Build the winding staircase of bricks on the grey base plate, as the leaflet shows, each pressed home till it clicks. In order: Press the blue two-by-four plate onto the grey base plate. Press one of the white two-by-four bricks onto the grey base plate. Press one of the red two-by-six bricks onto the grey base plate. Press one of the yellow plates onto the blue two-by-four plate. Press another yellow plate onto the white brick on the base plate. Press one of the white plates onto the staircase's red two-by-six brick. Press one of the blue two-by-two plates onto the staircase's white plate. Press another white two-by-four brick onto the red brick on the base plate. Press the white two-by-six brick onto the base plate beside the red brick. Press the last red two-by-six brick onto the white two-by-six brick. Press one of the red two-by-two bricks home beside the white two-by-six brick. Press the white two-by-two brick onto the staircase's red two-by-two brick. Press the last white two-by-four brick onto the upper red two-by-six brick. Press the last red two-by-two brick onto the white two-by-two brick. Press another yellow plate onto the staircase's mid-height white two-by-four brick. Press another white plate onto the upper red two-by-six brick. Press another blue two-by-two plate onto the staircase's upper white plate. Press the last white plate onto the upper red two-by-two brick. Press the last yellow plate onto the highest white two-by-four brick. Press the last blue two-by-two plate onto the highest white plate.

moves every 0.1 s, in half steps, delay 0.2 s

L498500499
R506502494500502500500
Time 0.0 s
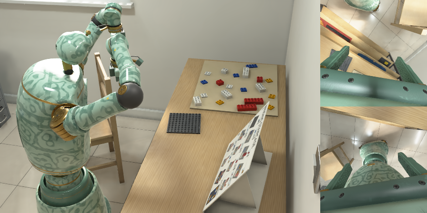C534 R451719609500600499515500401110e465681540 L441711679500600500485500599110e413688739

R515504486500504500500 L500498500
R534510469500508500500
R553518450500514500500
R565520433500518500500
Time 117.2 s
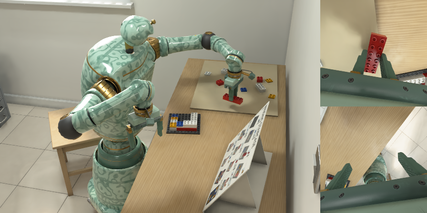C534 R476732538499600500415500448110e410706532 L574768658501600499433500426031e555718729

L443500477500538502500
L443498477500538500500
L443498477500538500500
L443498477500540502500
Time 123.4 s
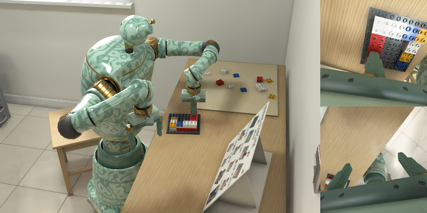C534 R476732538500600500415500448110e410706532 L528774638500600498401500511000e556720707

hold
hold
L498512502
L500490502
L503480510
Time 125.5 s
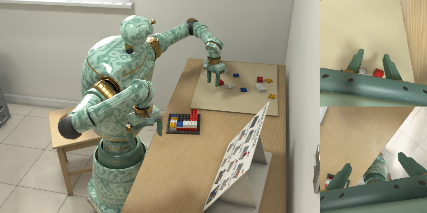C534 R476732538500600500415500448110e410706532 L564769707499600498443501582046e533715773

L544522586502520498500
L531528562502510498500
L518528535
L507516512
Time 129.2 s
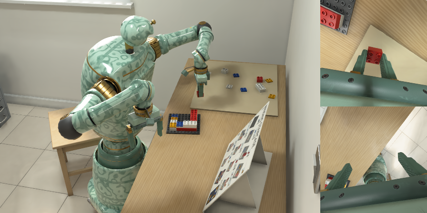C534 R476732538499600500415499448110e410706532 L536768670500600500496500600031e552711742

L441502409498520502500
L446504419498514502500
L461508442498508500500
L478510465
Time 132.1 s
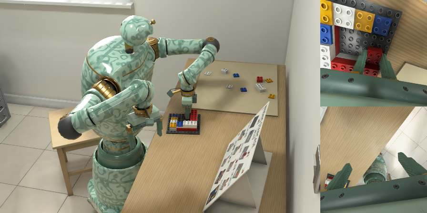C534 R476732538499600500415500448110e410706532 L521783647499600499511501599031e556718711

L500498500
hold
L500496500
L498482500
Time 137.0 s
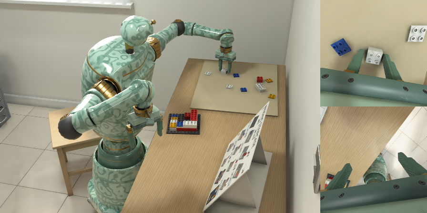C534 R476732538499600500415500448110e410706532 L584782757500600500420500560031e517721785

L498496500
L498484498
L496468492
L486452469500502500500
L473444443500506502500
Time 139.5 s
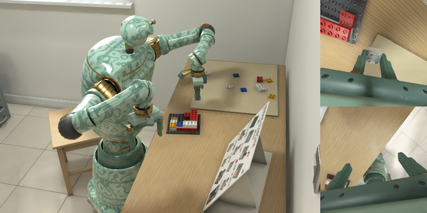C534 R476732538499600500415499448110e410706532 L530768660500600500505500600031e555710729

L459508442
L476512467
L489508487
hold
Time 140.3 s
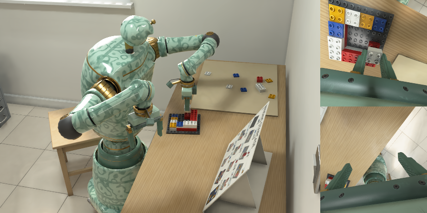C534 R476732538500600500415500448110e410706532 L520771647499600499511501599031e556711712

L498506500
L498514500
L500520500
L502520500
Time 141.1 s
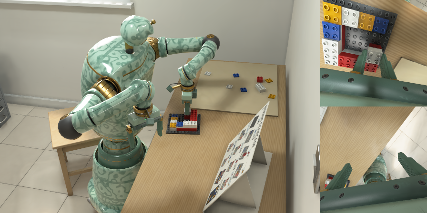C534 R476732538499600500415500448110e410706532 L520776647499600499511501599031e556715711

L500506500
L498510500
L498514500
L498516500
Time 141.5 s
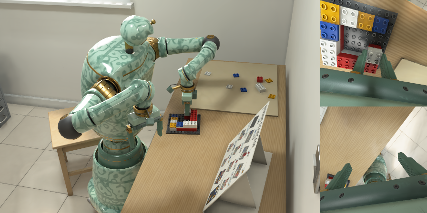C534 R476732538500600500415500448110e410706532 L521777647499600499511501599031e556715711

L498516500502500500500
hold
hold
hold
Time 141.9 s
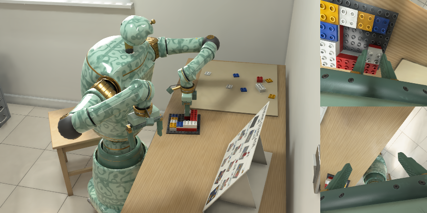C534 R476732538500600500415500448110e410706532 L521778647500600500511500599031e556715711

L500506500
L498500500500500502510
hold
hold
L500498502
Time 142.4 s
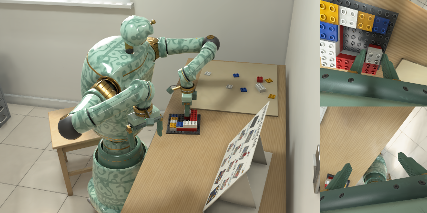C534 R476732538499600500415500448110e410706532 L520778647499600500511500599041e556716711

L500494502
L500482500
L500470500
L510468506
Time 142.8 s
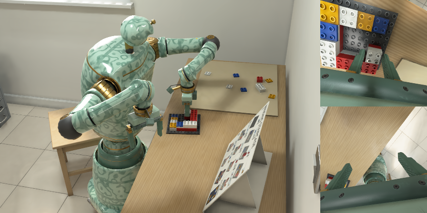C534 R476732538500600500415500448110e410706532 L521776647499600500511500599041e556715711

L525474515500498500505
L551484531500488500500
L570490542500478500500
L572496544500470500500
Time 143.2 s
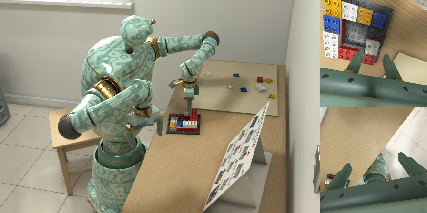C534 R476732537500600500415500448110e410706532 L526771650499600500508501600046e556711718

L566498539500464498500
L562498535502462498500
L560498535502462500500
L560500537500462500500
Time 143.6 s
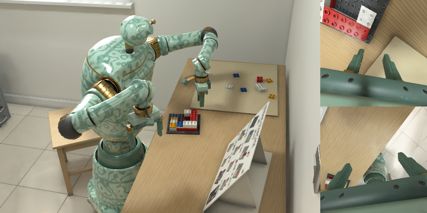C534 R476732538500600500415500448110e410706532 L541770658499600499483500599046e555711731

L560500537500462498500
L560498535500462498500
L562498535500462498500
L562500535500462500500
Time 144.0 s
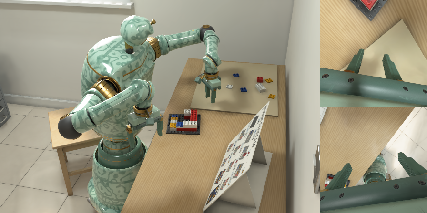C534 R476732538500600500415500448110e410706532 L555770666499600499456500590046e553712740

L562500535502462500500
L560500535502462500500
L560498535500462498500
L560498535500464498500
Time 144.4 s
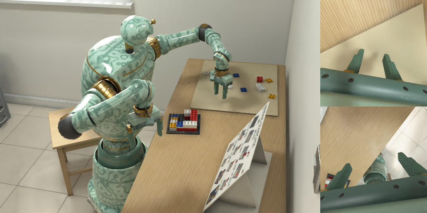C534 R476732538500600500415500448110e410706532 L570771674499600500430499571046e551713745

L560498537500464498500
L562500535500462498500
L562500535500462500500
L560498535500462500500
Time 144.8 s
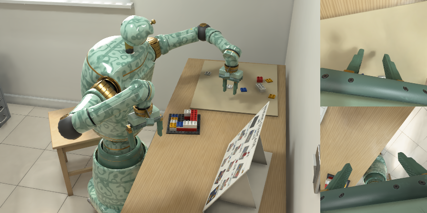C534 R476732538500600500415500448110e410706532 L582771681500600499415500552046e550714747

L560498535502462498500
L560498535502464498500
L560500535500464498500
L562500535500462498500
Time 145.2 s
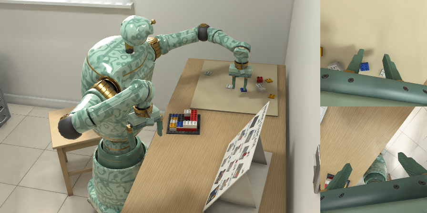C534 R476732538500600500415500448110e410706532 L597770689499600500403499524046e550714746

L562500535500462498500
L562500535500462498500
L566502537500464498500
L574508542502470498500
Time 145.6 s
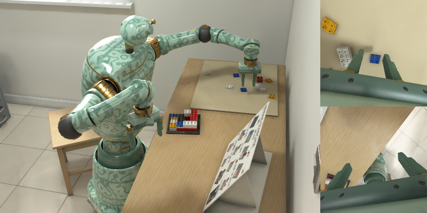C534 R476732538500600500415500448110e410706532 L608771696499600500400499499046e552715743

L578514542502476498500
L560520531
L535520520500496498500
L514512509
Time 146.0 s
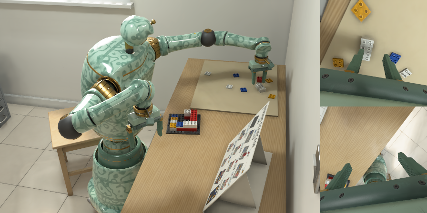C534 R476732538499600500415500448110e410706532 L624774704499600500402499481046e555717730

L504504502
hold
hold
L500504500
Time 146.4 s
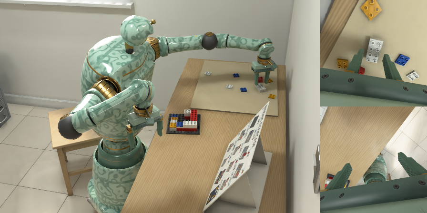C534 R476732538500600500415500448110e410706532 L625776705500600500402500481046e556718727

L500510498
L500520498
L500528498
L500526500
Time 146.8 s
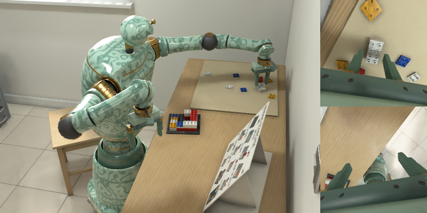C534 R476732538500600500415500448110e410706532 L625779705500600500402500481046e556719727

L500516502
L498506502
hold
hold
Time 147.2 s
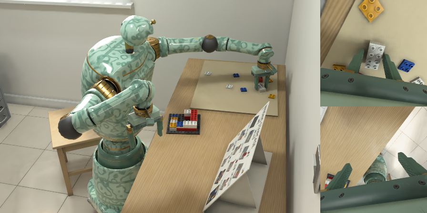C534 R476732538499600500415500448110e410706532 L625782705500600500402500481046e556722726

hold
L500500500500500500474
hold
hold
hold
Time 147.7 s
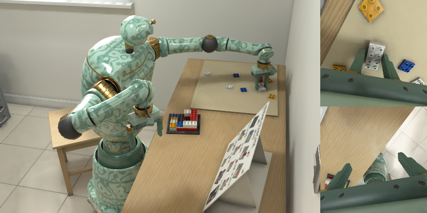C534 R476732538499600500415500448110e410706532 L625782705500600500402500481031e556722726

L498490500
L496474500
L482456491
L459442476
L436444461500504500500
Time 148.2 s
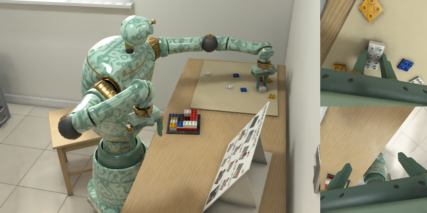C534 R476732538499600500415500448110e410706532 L624777704500600500402500481031e555719729

L420460450500506502500
L411478441498508502500
L407488439498510502500
L405494441500510502500
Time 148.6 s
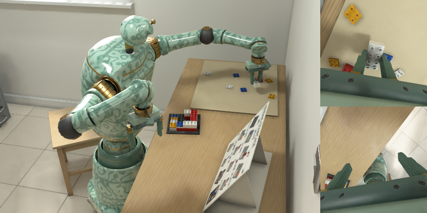C534 R476732538499600500415500448110e410706532 L609769694501600500401501485031e552714741

L407498441500510502500
L407500439500510502500
L405500437500510502500
L407500439500510502500
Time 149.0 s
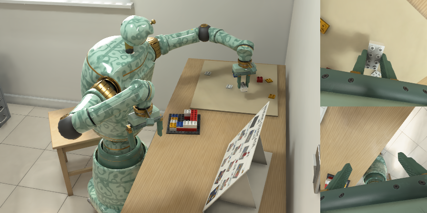C534 R476732538499600500415500448110e410706532 L592768683501600500400501491031e551713745

L407500439500510502500
L407500439498510502500e509510472
L407500439498510502500e512514463
L407500439500510502500
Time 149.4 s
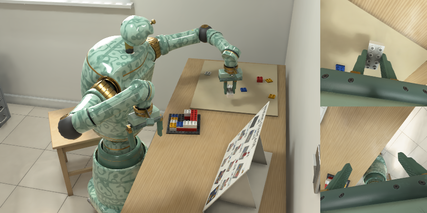C534 R476732538499600500415500448110e410706532 L572768670501600500400501498031e552714740

L409500439500510500500
L409502439500510500500
L409502439500508502500
L409502441500508502500
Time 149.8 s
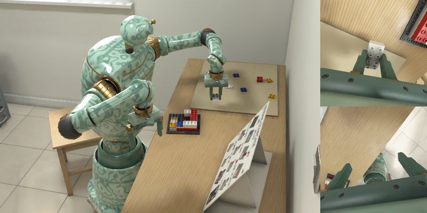C534 R476732538499600500415500448110e410706532 L550768656501600500400501507031e555716729

L411504443498506500500
L426506452498504500500
L450508467
L473508483
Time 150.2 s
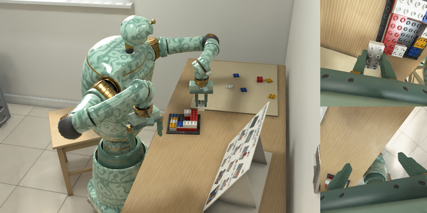C534 R476732538499600500415500448110e410706532 L532769644501600500401501511031e556717713

L488504493
hold
hold
hold
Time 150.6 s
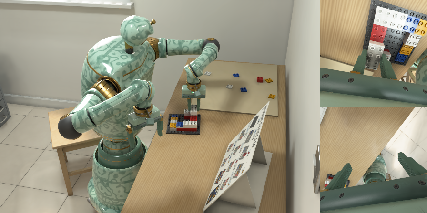C534 R476732538499600500415500448110e410706532 L528770642500600499401500511031e556718710

L500502500
L500504498500500502500
L500504498
L500504500
L498506502
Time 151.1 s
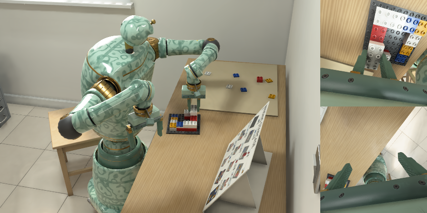C534 R476732538500600500415500448110e410706532 L528771641499600499401499511031e556719710

L498508502
L500512500
L500516500
L500520500
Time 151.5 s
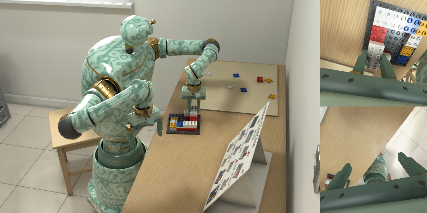C534 R476732538500600500415500448110e410706532 L528772641499600499401499511031e556720710

L500524500
hold
hold
hold
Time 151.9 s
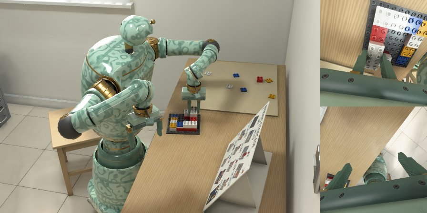C534 R476732538500600500415500448110e410706532 L528773641499600499401499511032e556721710

L500508502
L500500502500500500510
hold
L500498500
hold
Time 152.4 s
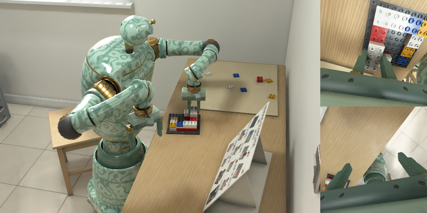C534 R476732537499600500415500448110e410706532 L528773641499600499401500511041e556721710

L498496500
L500484502
L502470502
L506464506500500498500
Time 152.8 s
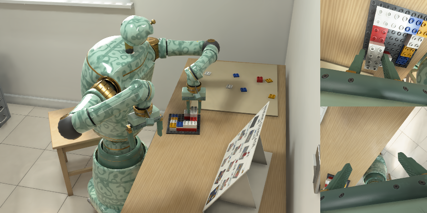C534 R476732538500600500415500448110e410706532 L528773641499600499401499511041e556720710

L515468515500500496505
L538478534500494496500
L559488553498488498500
L565494559498480498500
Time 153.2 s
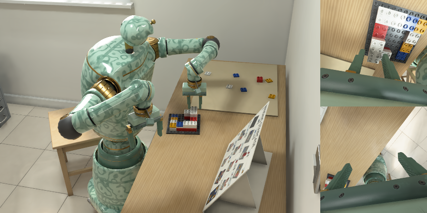C534 R476732537500600500415500448110e410706532 L531766644501600499401501511046e556715715

L561498557500474496500
L557498551500470496500
L558498549498470496500
L557498551498470496500
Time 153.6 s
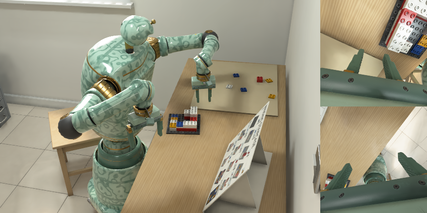C534 R476732538500600500415500448110e410706532 L545765656503600499400503495046e555714730

L557500551498470496500
L557500551498470496500
L555500551498472498500
L555498551498472498500
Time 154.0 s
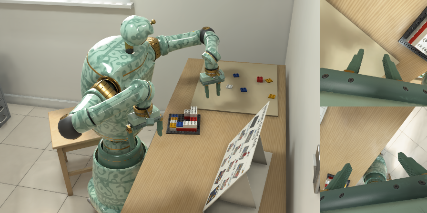C534 R476732538500600500415500448110e410706532 L557765666506600498404505473046e552715742

L555498551498472496500
L557498551498470496500
L558500549498470496500
L556500549498470498500
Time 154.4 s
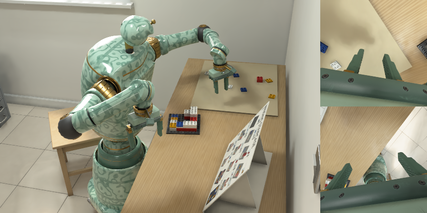C534 R476732538500600500415500448110e410706532 L570765677508600498412506453046e549716751

L555498551496470498500
L557498551496472496500
L557500551496472496500
L558500549496470496500
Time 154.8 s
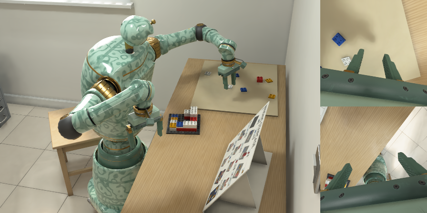C534 R476732538500600500415500448110e410706532 L584765689511599497426506433046e546717756

L558498549496470496500
L556498549496472496500
L555498551496472496500
L557498551496470498500
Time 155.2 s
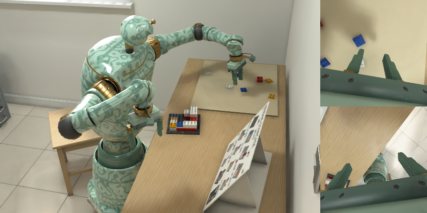C534 R476732538500600500415500448110e410706532 L596765699514599497443505418046e544717759

L557498551496470498500
L556500549496472496500
L558500549496472496500
L559504553496472496500
